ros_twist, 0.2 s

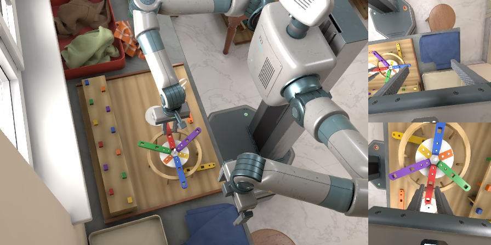R 488 61 127, 0 0 -100, 100 0 0, 32. L 417 442 366, 0 0 -100, 0 100 0, 128. Base. Camera 717 677 1465, -20 -42 -89, -95 29 7

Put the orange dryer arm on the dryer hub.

right_twist: {linear: {x: -0.107, y: -0.110, z: 0.006}, angular: {x: 0.00, y: 0.00, z: 0.00}}
right_gripper: {position: 0.032}
left_twist: {linear: {x: 0.000, y: 0.000, z: 0.000}, angular: {x: 0.00, y: 0.00, z: 0.00}}
left_gripper: {position: 0.128}
cmd_vel: {linear: {x: 0.000, y: 0.000}, angular: {z: 0.00}}
